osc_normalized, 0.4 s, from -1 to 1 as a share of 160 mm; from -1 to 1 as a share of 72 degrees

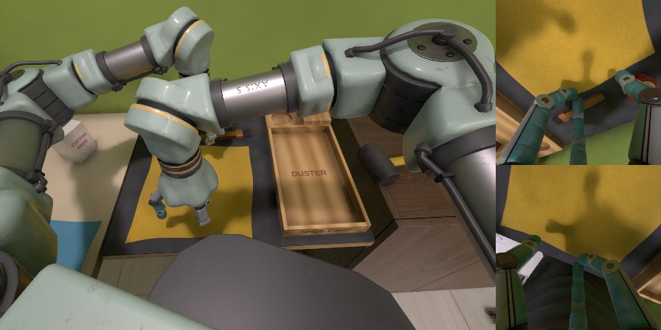R 283 191 861, 0 0 -100, 34 -94 0, 42, tips 0 -70 147, 7 4 147, -8 4 147. L 480 265 860, 0 0 -100, -34 94 0, 44, tips 0 69 147, 9 -5 147, -9 -5 147. Base. Head 19 50. Camera 98 27 1285, 60 20 -77, 32 -95 0

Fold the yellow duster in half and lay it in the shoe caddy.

[0.005, -0.007, -0.181, 0.008, -0.004, 0.007, 0.41, 0.000, 0.000, 0.000, 0.000, 0.000, 0.000, 0.000, 0.000, 0.000, 0.006, 0.006, -0.176, 0.006, 0.003, 0.007, 0.41, 0.000, 0.000, 0.000, 0.000, 0.000, 0.000, 0.000, 0.000, 0.000, 0.000, 0.000, 0.000, 0.000, 0.000]
